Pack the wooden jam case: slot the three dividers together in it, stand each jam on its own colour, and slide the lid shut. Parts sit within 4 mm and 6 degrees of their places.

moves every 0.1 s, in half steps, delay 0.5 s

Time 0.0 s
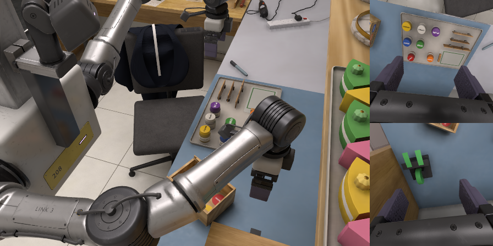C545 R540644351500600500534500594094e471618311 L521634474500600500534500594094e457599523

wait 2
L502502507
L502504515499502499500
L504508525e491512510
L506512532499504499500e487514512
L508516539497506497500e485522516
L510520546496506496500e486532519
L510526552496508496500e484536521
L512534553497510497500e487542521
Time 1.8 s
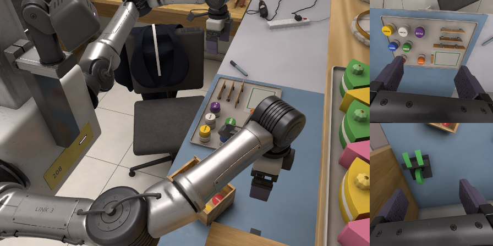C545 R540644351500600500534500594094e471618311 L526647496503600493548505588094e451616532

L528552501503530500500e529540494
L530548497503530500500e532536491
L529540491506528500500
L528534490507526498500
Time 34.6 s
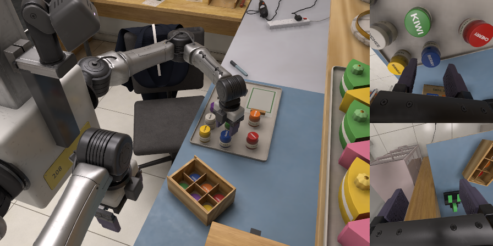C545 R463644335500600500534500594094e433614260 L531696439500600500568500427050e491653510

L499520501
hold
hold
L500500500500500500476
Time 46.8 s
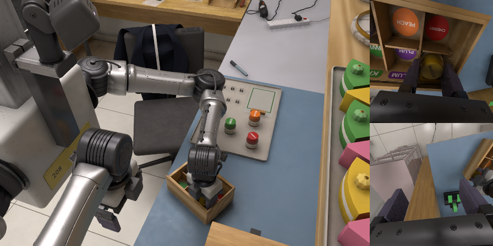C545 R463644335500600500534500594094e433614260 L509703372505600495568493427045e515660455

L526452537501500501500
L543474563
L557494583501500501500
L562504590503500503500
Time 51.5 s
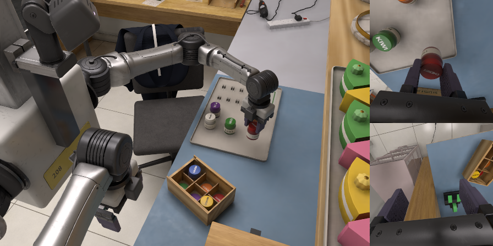C545 R463644335500600500534500594094e433614260 L554687434501600500569500428037e501648497

L439502406496500499500
L439504406
L441504407499500499500
L445502411497500497500
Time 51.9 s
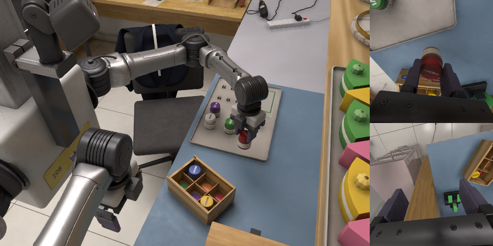C545 R463644335500600500534500594094e433614260 L542682416502600499569497427037e505646491

L455500428e516498440
L467500450
L484500475
hold
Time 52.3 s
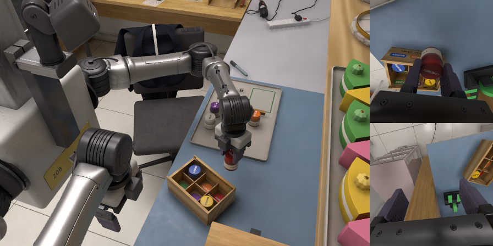C545 R463644335500600500534500594094e433615260 L528682395503600496569495427037e511648478

hold
hold
L503516497
L502534494
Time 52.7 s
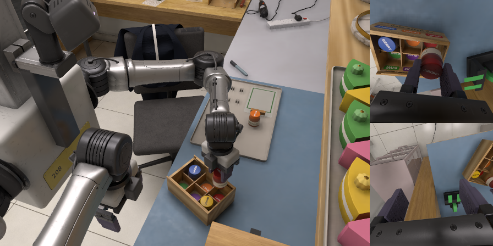C545 R463644335500600500534500594094e433614260 L520683381505600495568493427037e515648465

L501552496
L501562499
L501560501
L501550501
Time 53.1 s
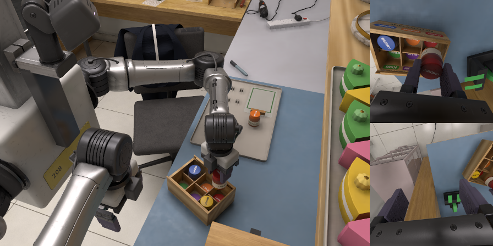C545 R463644335500600500534500594094e433614260 L520683381505600495568493427037e515649464

L500538500
L500528500
L500514500
hold
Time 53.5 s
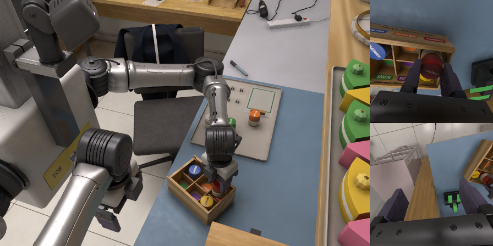C545 R463644335500600500534500594094e433614260 L520695380504600495568493427037e514654464

L500500500
hold
L500500500500498500512
hold
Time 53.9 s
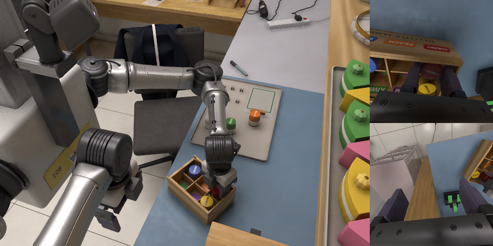C545 R463644335500600500534500594094e433614260 L520703381504600495568493427037e513659464

hold
hold
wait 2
L500496500
L501480499
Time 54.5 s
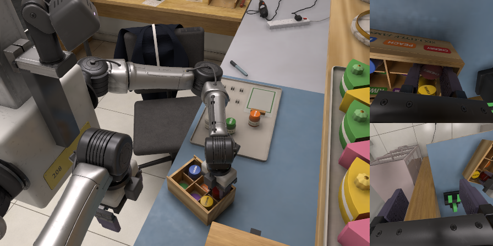C545 R463644335500600500534500594094e433614260 L520703381505600495569493428039e513659464

L501460501
L503446511
L506444527
L512460556
L519482584501502501500e482476575
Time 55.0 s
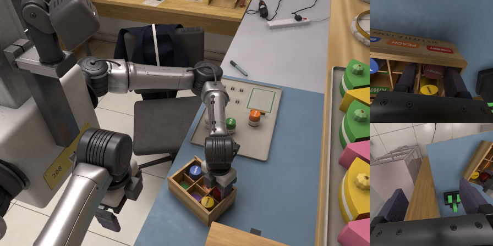C545 R463644335500600500534500594094e433614260 L520702381504600495569494428049e513659464

L523500601503500503500e471486592
L525506605503500503500e464494591
L523508603
L523510603501500501500
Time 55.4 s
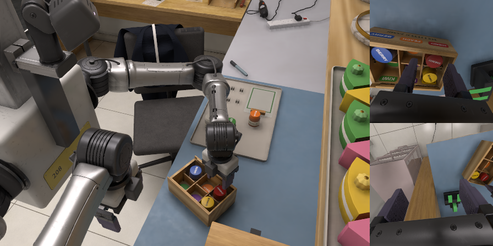C545 R463644335500600500534500594094e433614260 L521693383505600495569493428049e514654467

L523510603503500503500
L523508603
L523510603504500501500
L525510605
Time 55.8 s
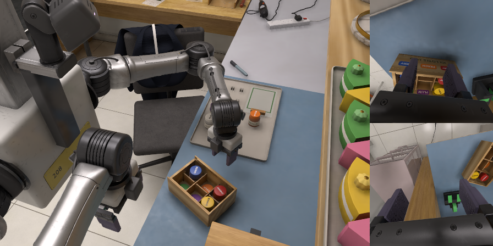C545 R463644335500600500534500594094e433615260 L525691403503600496569495428049e508651485

L524508602501500501500
L523508598501500501500
L517508577503500503500
L512504553
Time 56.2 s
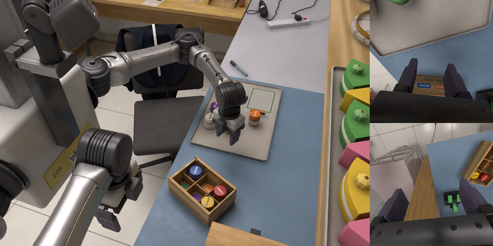C545 R463644335500600500534500594094e433614260 L531693429502600498569497427049e498650502

L507502525
hold
L500500500
hold
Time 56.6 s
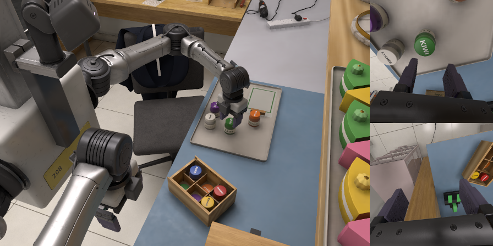C545 R463644335500600500534500594094e433614260 L535695448501600499569499427049e487648515

L500502500
L500516500
L500532500
L499538499e503504497
L499534499500500500477e501502499
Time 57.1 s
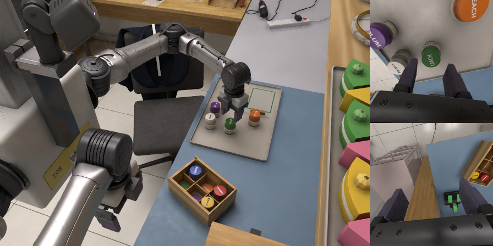C545 R463644335500600500534500594094e433614260 L537695456500600500569500427049e484648518

L500520500
L501508501
L500502500
hold
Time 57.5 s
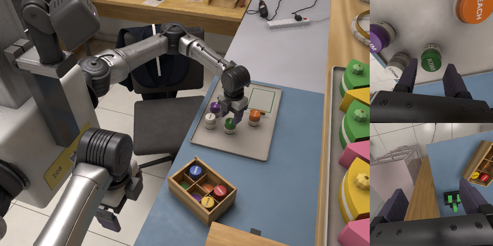C545 R463644335500600500534500594094e433614260 L537699456500600500569500427049e484649517

hold
hold
hold
hold
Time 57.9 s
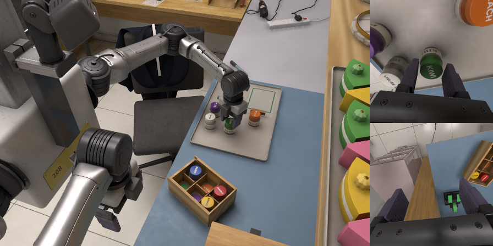C545 R463644335500600500534500594094e433614260 L537704456500600500569500427040e484649517

L500478500
L499452499
L497422495
L491408484
L473418458
L455446433501500501500
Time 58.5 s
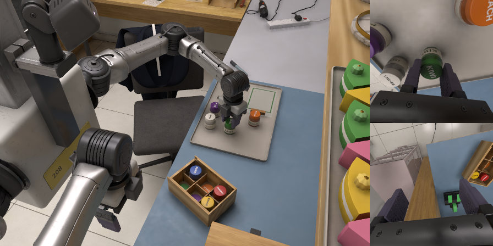C545 R463644335500600500534500594094e433614260 L537704456500600500569500427037e484649517

L443474417503500503500e535494470
L438492407
L436500406502500504500
L436504406
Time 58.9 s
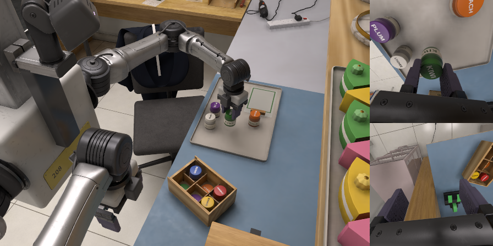C545 R463644335500600500534500594094e433614260 L536689454500600500569500428037e484646517

L436504406
L436502406501500501500
L436502406503500503500
L436502406502500504500
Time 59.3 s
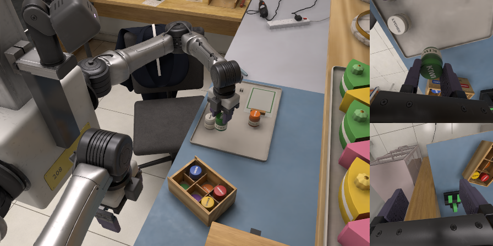C545 R463644335500600500534500594094e433615261 L526682440500600502569501427037e491645511

L436502406502500504500e545502401
L440502411e538496400
L450502429e526500416
L466502451501500501500
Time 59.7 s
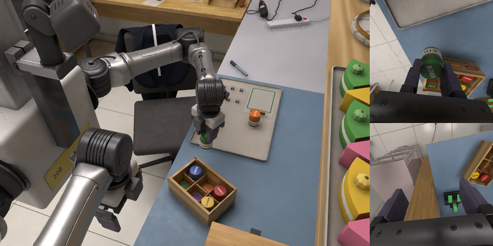C545 R463644335500600500534500594094e433615261 L510682417498600503569503428037e503647496

L483500474
hold
hold
hold
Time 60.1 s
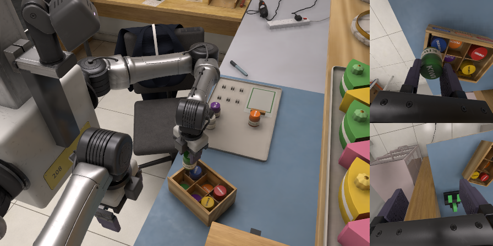C545 R463644335500600500534500594094e433614260 L497683397496600505569506428037e513647474

L504516498
L507534495
L503552497
L501560499
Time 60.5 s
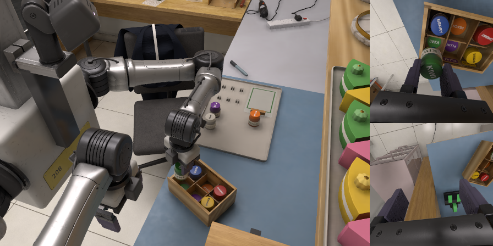C545 R463644335500600500534500594094e433614260 L492683390496600505569507428037e515648465

L500558500
L500550500
L500540500
L501530501
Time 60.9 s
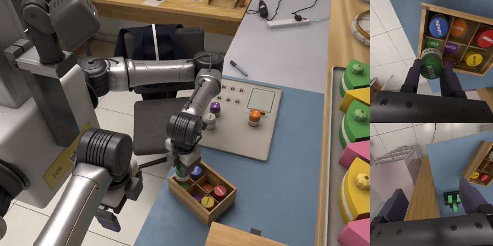C545 R463644335500600500534500594094e433614260 L493687389495600505569507428037e515650465

L500516500
hold
L500500500
hold
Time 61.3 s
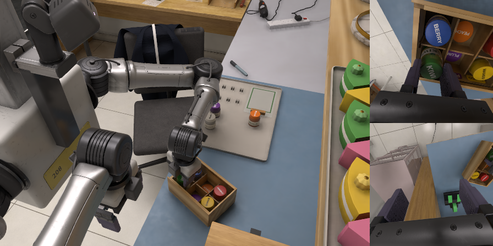C545 R463644335500600500534500594094e433614260 L493699389495600505569507428037e513657466

L500500500499500501512
hold
hold
hold
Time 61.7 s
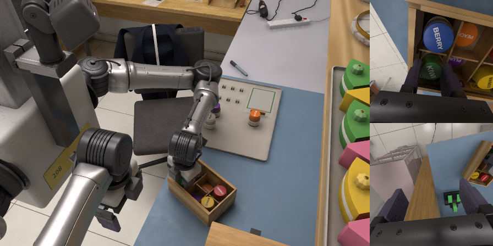C545 R463644335500600500534500594094e433614260 L493703389496600505569507428037e513660466

hold
hold
L499496501
L499478501
L500456503
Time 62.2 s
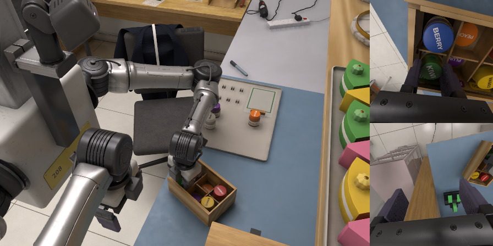C545 R463644335500600500534500594094e433614260 L493703389495600505569507428040e513660467

L506444514
L512444532
L522462562499500499500
L532484590
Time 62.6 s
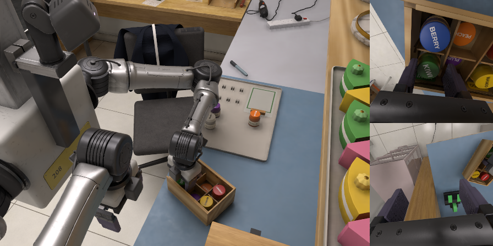C545 R463644335500600500534500594094e433614260 L493703389495600505569507428049e513660467

L535502606500500497500
L536508607
L537508605499500499500
L537506605e430480603
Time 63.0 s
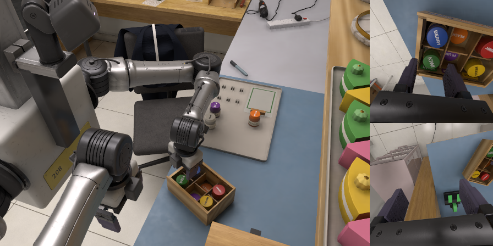C545 R463644335500600500534500594094e433614260 L495691394495600504569506428049e513654470

L536508607499500499500
L537508605
L537508605500500497500
L537508605500500497500
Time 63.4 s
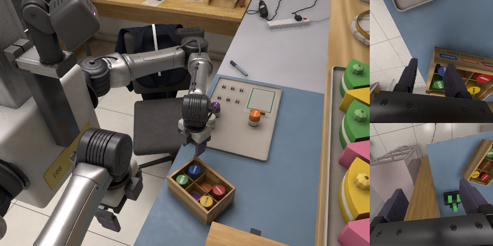C545 R463644335500600500534500594094e433614260 L502691416497600503569505428049e504651493

L537508605499500499500
L537508605499500499500
L537508605498500496500
L536508601
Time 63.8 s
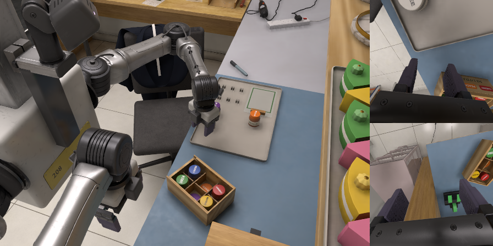C545 R463644335500600500534500594094e433614260 L510693440497600502569503428049e487647514

L527504581
L520502555
L510502528499500499500
L503502508
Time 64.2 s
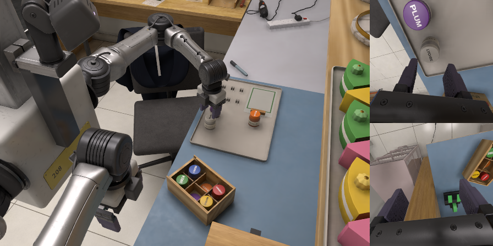C545 R463644335500600500534500594094e433614260 L519695463499600501569501427049e472644526

hold
hold
hold
hold
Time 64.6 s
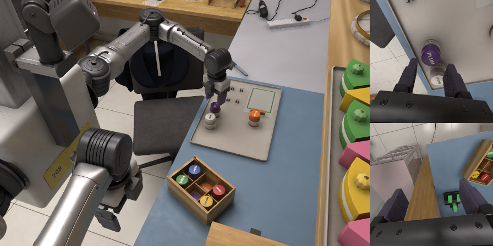C545 R463644335500600500534500594094e433614260 L524695478500600500569500427049e463641531

L501516499
L500532500
L500538500
L499532499
L500520500
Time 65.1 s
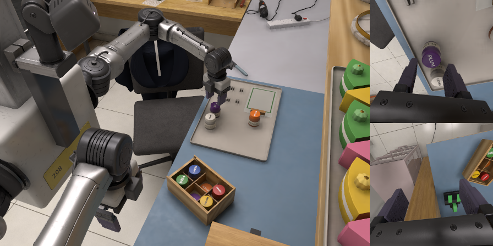C545 R463644335500600500534500594094e433614260 L524696479500600499569499427049e462641532

hold
hold
L500500500500500500477
hold
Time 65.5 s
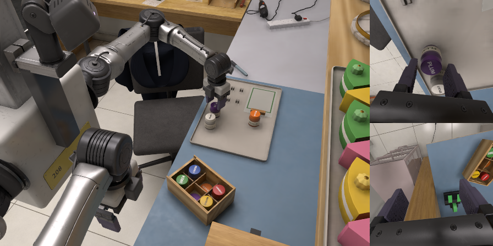C545 R463644335500600500534500594094e433614260 L524702479500600499569500427049e463642531

hold
hold
hold
hold
hold
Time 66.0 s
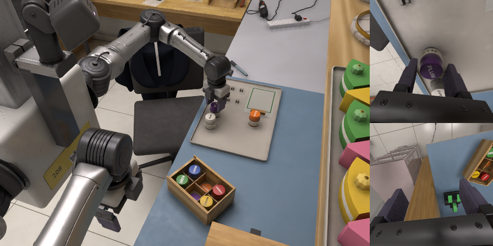C545 R463644335500600500534500594094e433614260 L524704479500600500569500427049e463642531

hold
L500480500
L500454497
L498426493
L496410480
L490422454
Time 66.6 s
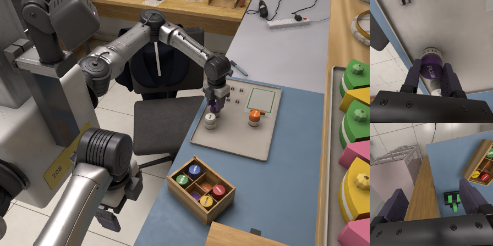C545 R463644335500600500534500594094e433614260 L524704479500600500569500427037e463642531

L484446424
L479472404
L477492394e567510461
L477500391e572506455
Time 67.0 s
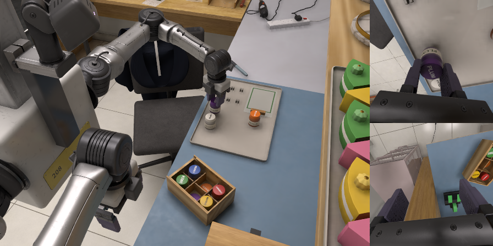C545 R463644335500600500534500594094e433614260 L524695478500600500569499427037e462641532

L477502391
L475502392
L475502392
L475502392
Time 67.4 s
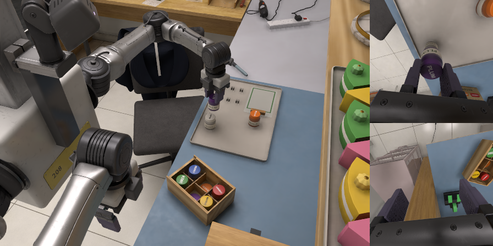C545 R463644335500600500534500594094e433614260 L521682464500600500569500427037e470642528

L475500392
L475500392
L477502391e563504399
L477502391e556500398
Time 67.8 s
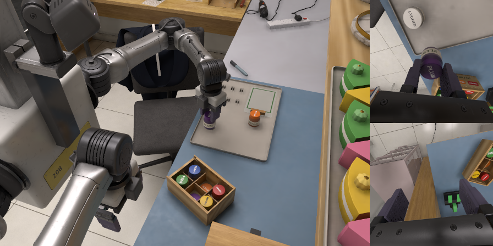C545 R463644335500600500534500594094e433614260 L515682440500600500569500427037e486644516

L477500394
L477500394
L477502399
L481502419
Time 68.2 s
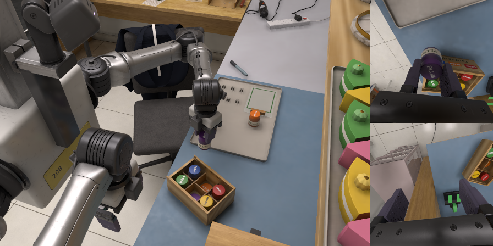C545 R463644335500600500534500594094e433614260 L510683416500600500569500427037e502647497

L487500443
L493500472
hold
hold
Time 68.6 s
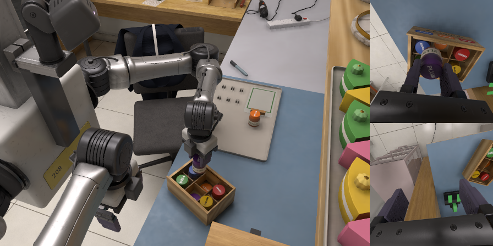C545 R463644335500600500534500594094e433614260 L505683396500600500569500427037e513648473

hold
L497514503
L495532506501502501500
L495550506
